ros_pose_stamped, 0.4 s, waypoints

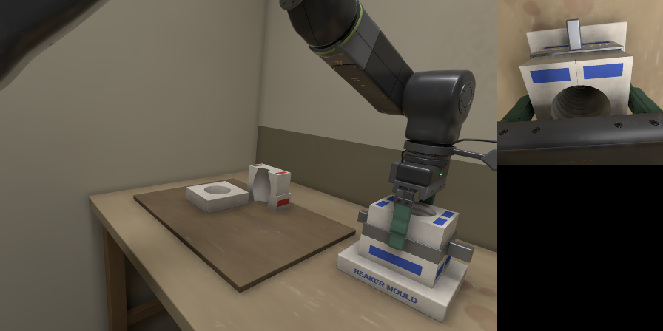R 705 -201 85, -1 0 -100, -100 5 1, 110. Base. Camera 189 -298 289, 71 66 -24, 69 -72 7
pose: {position: {x: 0.7049, y: -0.2012, z: 0.0852}, orientation: {x: 0.690, y: -0.724, z: -0.002, w: 0.002}}
gripper: {position: 0.1100}
base: {forward: 0.0000, left: 0.0000, turn_left: 0.000}

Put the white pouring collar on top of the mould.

pose: {position: {x: 0.7049, y: -0.2012, z: 0.1052}, orientation: {x: 0.690, y: -0.724, z: -0.003, w: -0.001}}
